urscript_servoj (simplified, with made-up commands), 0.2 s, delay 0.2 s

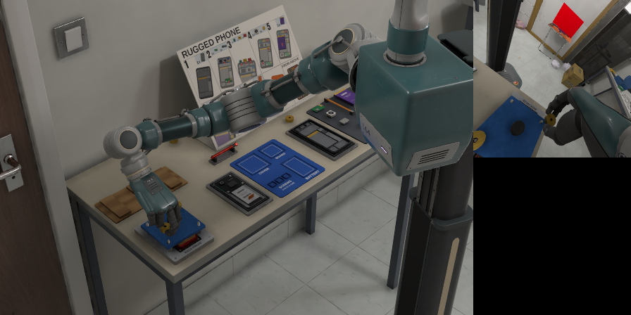R joints 41 33 -32 74 82 -103 -92, 516 -185 90, -1 0 -100, -43 90 0, 18, tips 15 29 124, 24 61 125, 6 63 125, -10 43 56, -22 42 51. Torso joints 759. Base. Camera 743 1048 1205, -25 -76 -60, -94 33 -2
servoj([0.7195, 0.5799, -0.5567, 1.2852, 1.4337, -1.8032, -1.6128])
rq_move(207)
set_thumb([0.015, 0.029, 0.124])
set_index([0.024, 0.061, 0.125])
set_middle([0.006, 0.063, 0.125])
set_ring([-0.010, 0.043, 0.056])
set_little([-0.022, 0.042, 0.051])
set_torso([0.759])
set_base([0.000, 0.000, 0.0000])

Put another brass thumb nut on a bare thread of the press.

servoj([0.6868, 0.5758, -0.5624, 1.2839, 1.4162, -1.7668, -1.6361])
rq_move(246)
set_thumb([0.015, 0.040, 0.121])
set_index([0.023, 0.057, 0.124])
set_middle([0.005, 0.057, 0.122])
set_ring([-0.010, 0.044, 0.055])
set_little([-0.021, 0.042, 0.051])
set_base([0.000, 0.000, -0.0001])
